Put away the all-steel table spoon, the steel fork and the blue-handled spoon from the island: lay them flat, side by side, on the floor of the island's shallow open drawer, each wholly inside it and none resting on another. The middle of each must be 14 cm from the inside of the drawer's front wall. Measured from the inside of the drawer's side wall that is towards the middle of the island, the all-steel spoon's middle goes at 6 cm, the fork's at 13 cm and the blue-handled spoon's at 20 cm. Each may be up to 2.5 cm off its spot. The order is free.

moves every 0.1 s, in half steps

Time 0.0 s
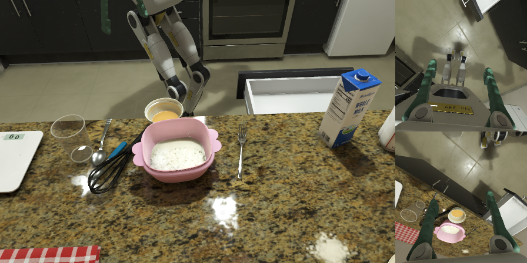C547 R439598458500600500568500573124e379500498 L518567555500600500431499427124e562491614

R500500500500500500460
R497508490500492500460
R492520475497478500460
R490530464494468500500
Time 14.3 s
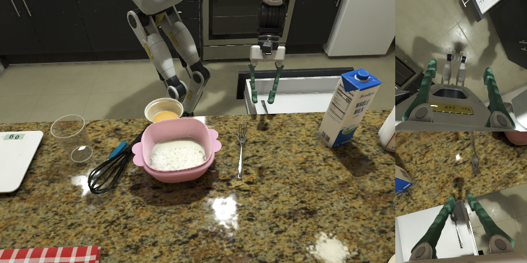C547 R544648421495585447400499508033e483558478 L518567555500600500432499427124e562491614

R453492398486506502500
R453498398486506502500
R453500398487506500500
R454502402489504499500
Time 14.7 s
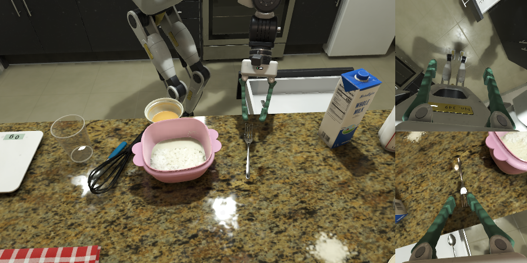C547 R533647399491579440401499513033e479562475 L518567555500600500432499427124e562491614

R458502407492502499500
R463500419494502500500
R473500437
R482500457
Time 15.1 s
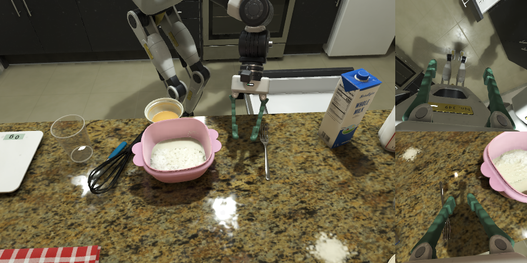C547 R525647381490577437401500515033e479567475 L518567555500600500432500427124e562491614

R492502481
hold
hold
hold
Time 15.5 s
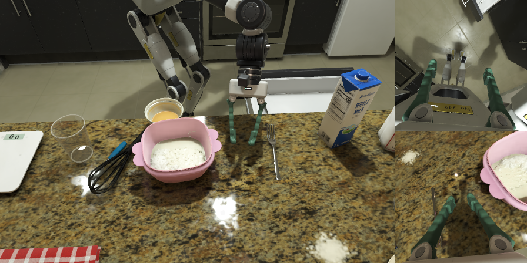C547 R524647379490577437401500515033e480569475 L518567555500600500432500427124e562491614

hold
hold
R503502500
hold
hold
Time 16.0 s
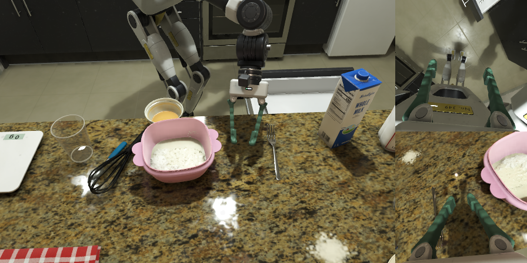C547 R524648379490577437401500515033e480569476 L518567555500600500432499427124e562491614

hold
R520500499500490500500
R540500498502478499500
R548502498503472500500
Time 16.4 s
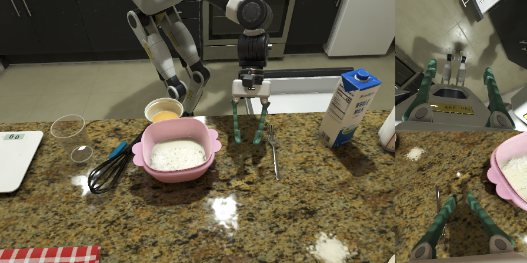C547 R529648379495577436400500507033e480569476 L518567555500600500432499427124e562491614

R548502498503468500500
R551502499500466500500
R547500497499466498500
R548504498497466497500
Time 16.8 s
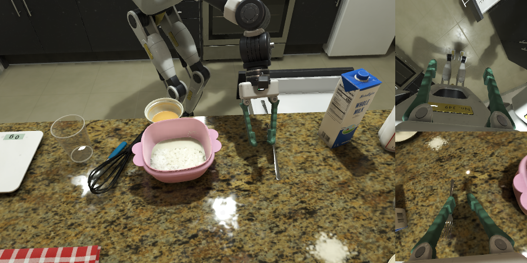C547 R538648378508577437401499486033e478568474 L518567555500600500432499427124e562491614

R549508496496466498500
R543526498496472498500
R530542498496480498500
R517544499499488498500
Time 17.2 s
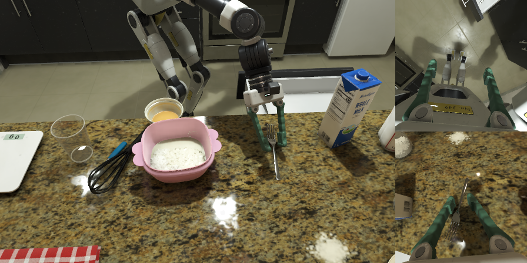C547 R548653378523576439407500464033e476571473 L518567555500600500432499427124e562491614

R506536500
R502518499
hold
hold
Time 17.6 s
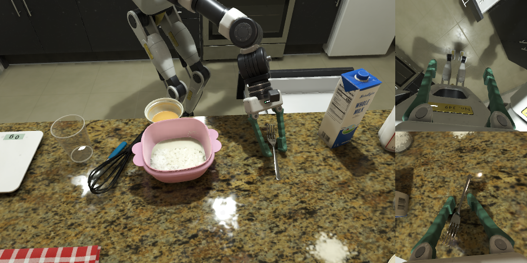C547 R548657378525576440408500462033e478576474 L518567555500600500432499427124e562491614

hold
R500502500500500500490
R500502500500500500490
R500502500500500500490
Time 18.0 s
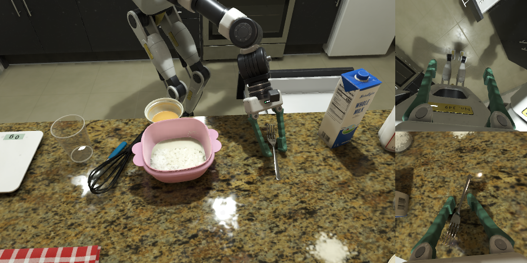C547 R549657378525576440408500462030e477575474 L518567555500600500432499427124e562491614

R499502498500500500470
R499502498
hold
hold
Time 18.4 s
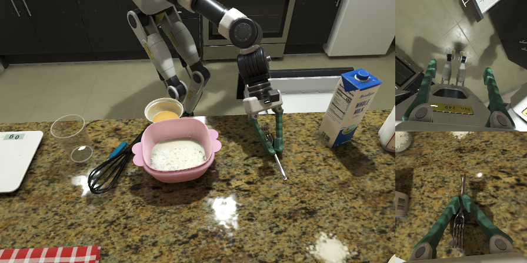C547 R548657378525575439408500462006e477575474 L518567555500600500432499427124e562491614

hold
R502498499
R502482499
R502464499
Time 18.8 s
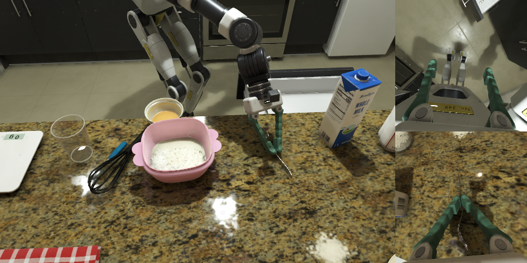C547 R548656378525576439408500462001e477574474 L518567555500600500432499427124e562491614

R500452500e484470490
R497454503e484476487
R497470500
R500490500
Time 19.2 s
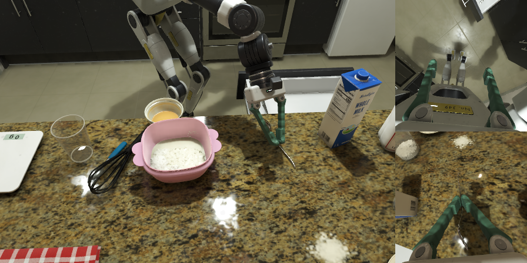C547 R548647378525576439408500462001e474569472 L518567555500600500432499427124e562491614

hold
hold
hold
hold
hold
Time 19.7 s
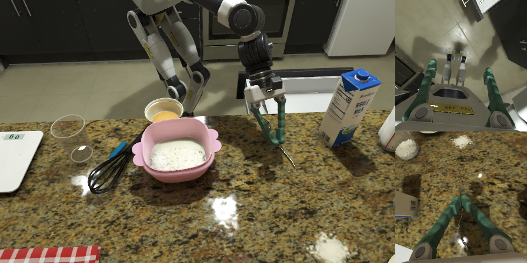C547 R548647378525576439408500462001e474569472 L518567555500600500432499427124e562491614

R499500498
hold
hold
hold
R495500507492492509500
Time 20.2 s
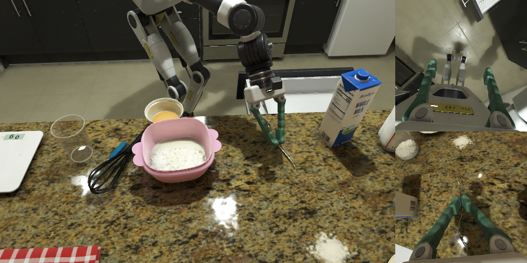C547 R548647378525576439408500462001e474569472 L518567555500600500432500427124e562491614

R490502513483484520500
R486504514481482524500
R488504513482482525500
R491502511482482525500e492494496
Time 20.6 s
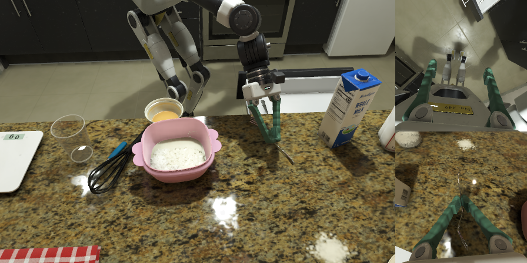C547 R546648380522572434413483453001e470565469 L518567555500600500432499427124e562491614

R492502509482482525500e497500497
R491504511482484525500e499502498
R492502509481484527500e500506500
R492504509482484528500
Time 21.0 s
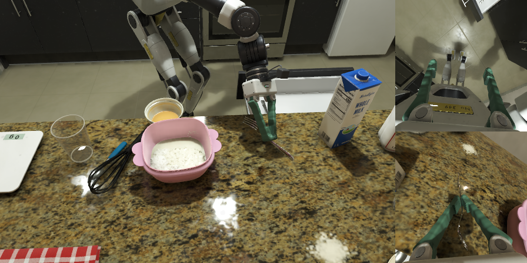C547 R544649382518566427425460446001e470566469 L518567555500600500432499427124e562491614

R492504509484484527500
R493506511484484527500e504508502
R492508509483486530500e501520502
R491514508483486530500e505524503
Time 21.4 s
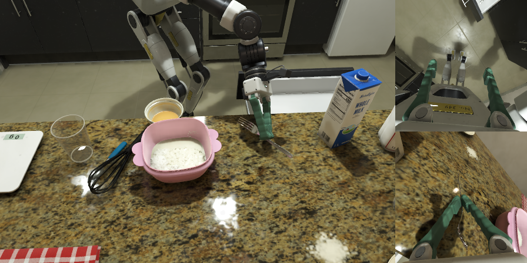C547 R543650384514559421443439445001e471568469 L518567555500600500432499427124e562491614

R494516505486488527500
R495522504490492519500
R498526504495496510500
R500518503e497518500
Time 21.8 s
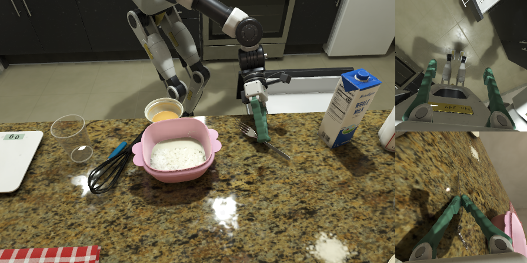C547 R541654385510554417459426447001e473572471 L518567555500600500432499427124e562491614

R499506498e492508496
hold
hold
R501498502500500500515
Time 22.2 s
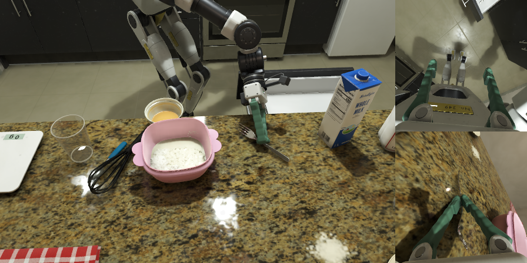C547 R541655385510554416459426447001e472573471 L518567555500600500432500427124e562491614

R501496502
R501496502
R501494502
R510492512
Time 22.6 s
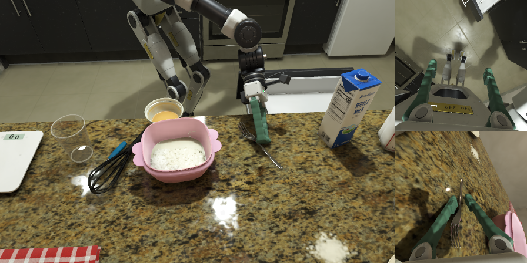C547 R541654386510554416459426447021e472572471 L518567555500600500432499427124e562491614

R520484520502500499500
R520478520508502494500
R513476515515504487500
R505482509521504482500
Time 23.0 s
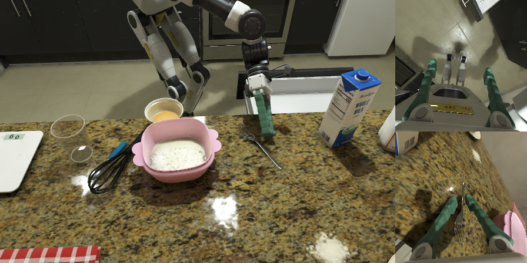C547 R545650390512558419455431444021e472569470 L518567555500600500432499427124e562491614

R501488504524504479500
R499490498527506480500
R502492499529506478500
R499494498527506480500
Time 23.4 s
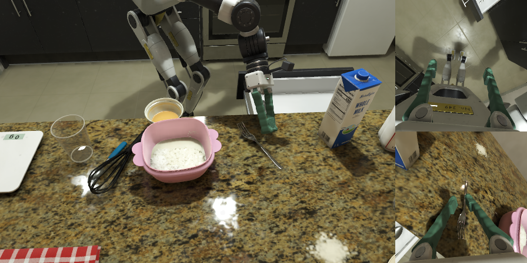C547 R545648390519570431443451434021e465566467 L518567555500600500432499427124e562491614

R496494495527508480500
R495496494529508481500
R493500495529508481500
R493502495530508483500
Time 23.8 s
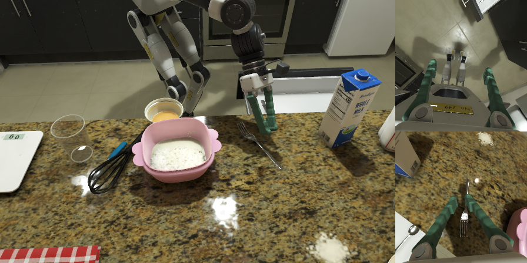C547 R544647389526580445433474430021e460566464 L518567555500600500432499427124e562491614

R494502492530508483500
R494500492528508484500
R492502491527508485500
R495500494516506491500
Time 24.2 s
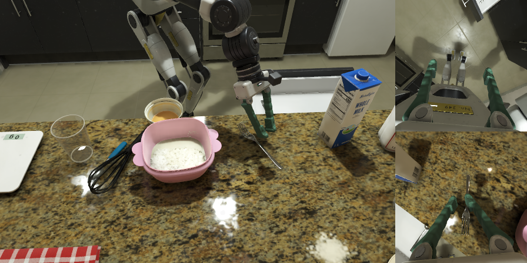C547 R543648387533586461427497431021e462567465 L518567555500600500432499427124e562491614

R499500498
R501500502500500500500
hold
R499502498500502500509
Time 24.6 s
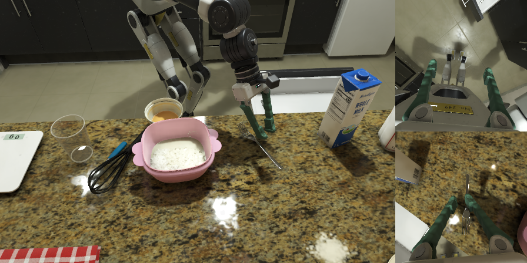C547 R542648387534587463426500432021e462567465 L518567555500600500432499427124e562491614

R492510491500512500500
R487520485500522500500
R486532483500524500500
R490538488500522500500
